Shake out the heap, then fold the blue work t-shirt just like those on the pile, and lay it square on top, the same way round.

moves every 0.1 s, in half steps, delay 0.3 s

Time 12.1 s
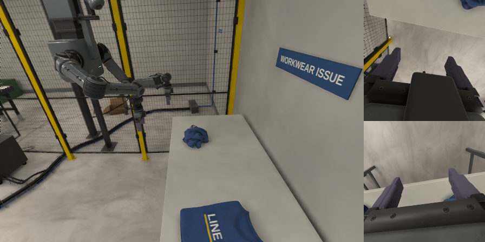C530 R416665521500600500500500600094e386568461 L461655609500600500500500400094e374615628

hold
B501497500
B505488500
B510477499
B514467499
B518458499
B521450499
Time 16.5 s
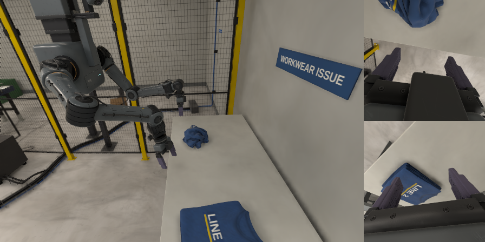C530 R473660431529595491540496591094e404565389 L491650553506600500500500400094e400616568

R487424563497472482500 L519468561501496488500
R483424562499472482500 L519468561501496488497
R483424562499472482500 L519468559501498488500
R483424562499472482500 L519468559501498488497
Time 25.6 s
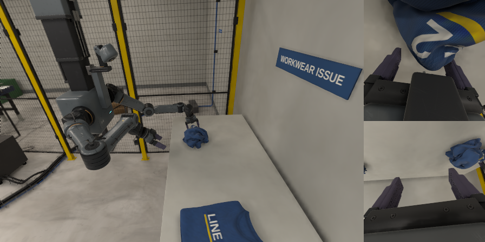C530 R459670477566571524466500594094e405614387 L515725603521598500404520483092e417665594

L500500500500500500460
L500500500500500500460
L500500500500500500460
L500500500500500500490
L500500500500500500490
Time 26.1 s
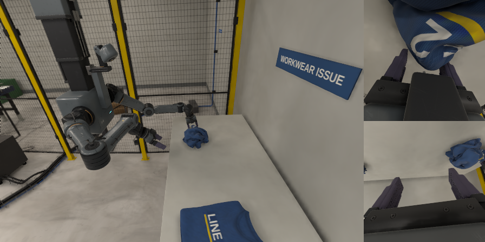C530 R459670477566571524466500594094e405614387 L515725603521598500404520483053e417665594

L500500500500500500490
L500500500500500500490
L500500500500500500490
L500500500500500500490
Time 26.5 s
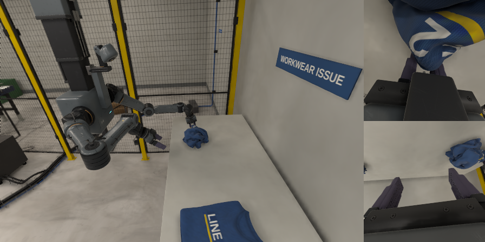C530 R459670477566571524466500594094e405614387 L515725603521598500404520483022e417665594

L500500500500500500493
L500500498500500500493
L500500498500500500492
L500500500500500500491
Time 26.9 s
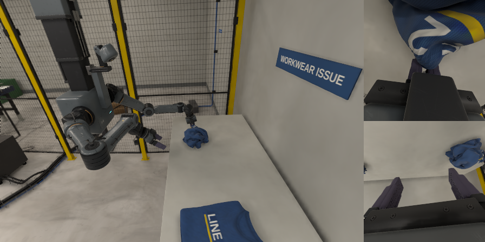C530 R459670477566571524466500594094e405614387 L515725603521598500404520483013e417665594

L500500500500500500495
hold
hold
hold
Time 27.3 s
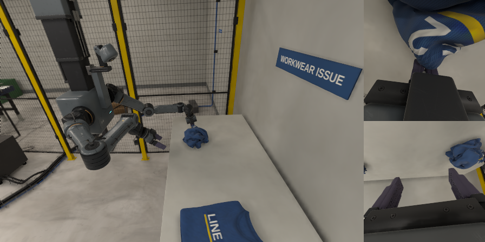C530 R459670477566571524466500594094e405614387 L515725603521598500404520483008e417665594

hold
hold
hold
hold
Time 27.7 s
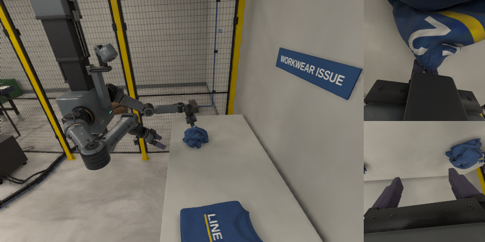C530 R459670477566571524466500594094e405614387 L515725603521598500404520483007e417665594

Le507488513
Le512476523
Le514472523
Le514470519
L500500500e515468517
Le515466517
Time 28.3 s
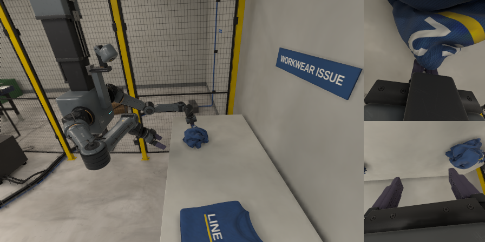C530 R459670477566571524466500594094e405614387 L515725603521598500404521483007e419661597

Le515466515
Le515464511
Le515464507
Le514466505
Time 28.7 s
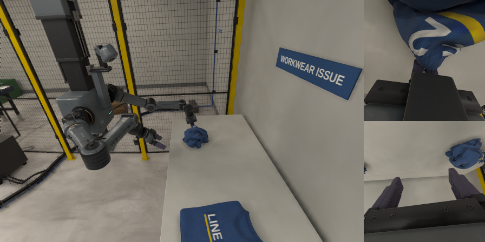C530 R459670477566571524466500594094e405614387 L515725603521598500404521483007e422654601

L500500500e514468501
Le514470497
Le514472495
Le513474493
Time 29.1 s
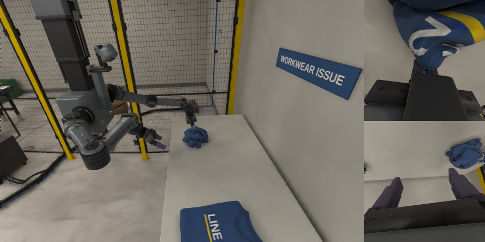C530 R459670477566571524466500594094e405614387 L515725603521598500404521483007e425646602

Le513474489
Le511476489
Le511480485
Le509484487
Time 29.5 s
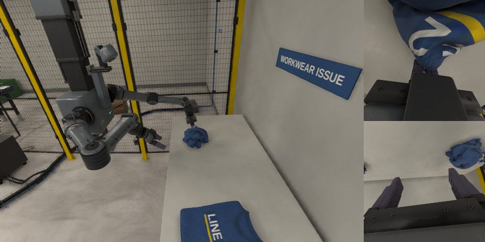C530 R459670477566571524466500594094e405614387 L515725603521598500404520483007e428640600

Le509486485
Le507488487
Le503490492
hold
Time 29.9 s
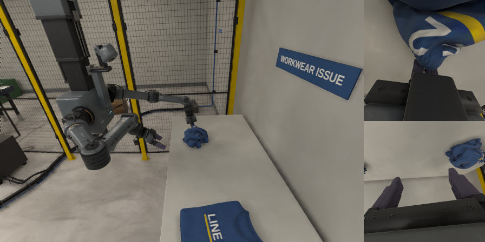C530 R459670477566571524466500594094e405614387 L516725603521598500404520483007e430637597

Le500492502
hold
Le499486510
L498482496500498498500
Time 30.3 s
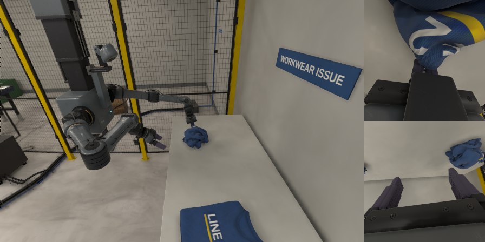C530 R459670477566571524466500594094e405614387 L516725603521598500404521483007e431635596

L493452493500498494500
L493432493499498490500
L495420488497498490500
L494414480497496490500
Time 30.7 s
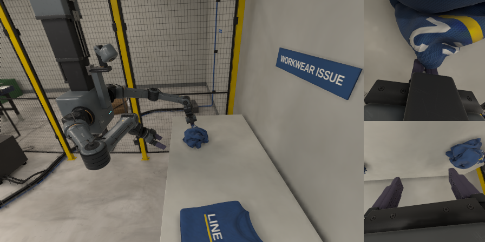C530 R459670477566571524466500594094e405614387 L515720601523597500404523482007e429631606

L494410478497496490500
L495410482497496488500
L495410484499496488500
L493410483499496490500
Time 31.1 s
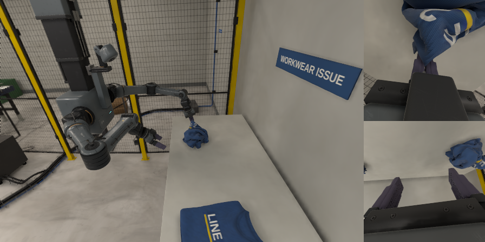C530 R459670477566571524466500594094e405614387 L514701598531595499407530478007e423624620

L492408481497496490500
L493408483497496488500
Re500502500 L488404481497498486500e482450524
L482400477497500486500e480432524
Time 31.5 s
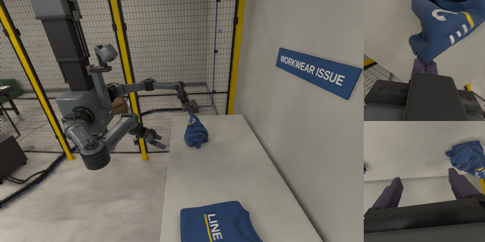C530 R459670477566571524466500594094e405614387 L512680594540592500411538475007e419618626

L480400478495502486500e476444524
L480402478495502486500e478460520
L480400478495502486500
L480398476495502486500
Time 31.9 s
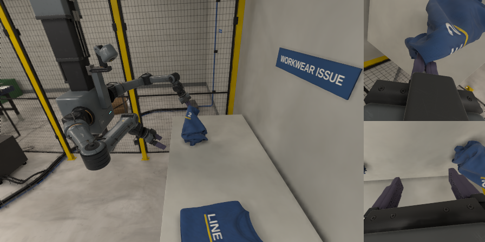C530 R459670477566571524466500594094e405615387 L509658589549587498416547474007e415606632

L480398478495500486500
L480398478495500486500e483460507
L478398476495502486500e476442506
L478398478495502486500e470432504
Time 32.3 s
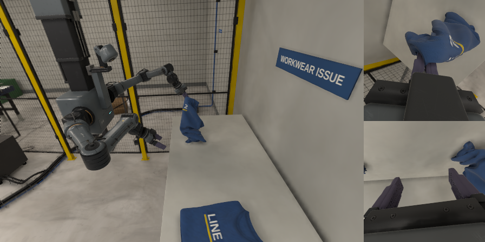C530 R459670477566571524466500594094e405615387 L504636584559581494421555472007e411599634

L480400478495502486500e466430503
L480398478495500484500e462428499
L480398478495500484500e459430495
L478398478495502486500e459432491
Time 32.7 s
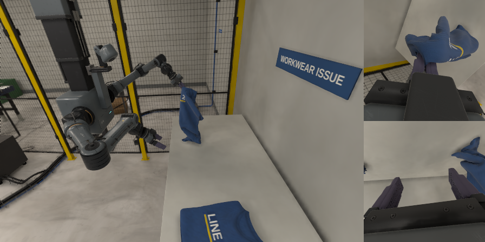C530 R459670477566571524466500594094e405614387 L499613579567574491427562471007e405585635

L478398476495502486500e459436489
L478398478495500484500e465446487
L478398478495500484500e465450485
L480404480495502486500e471458484
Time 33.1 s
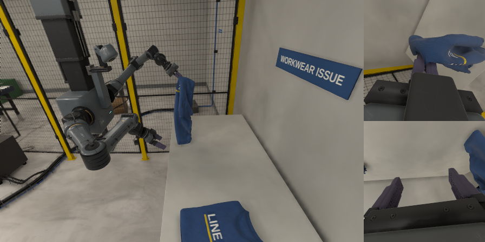C530 R459670477566571524466500594094e405614387 L495590574575565488435569469007e396569633

L489440487
L498480494498500496500
hold
L500500502500500500500
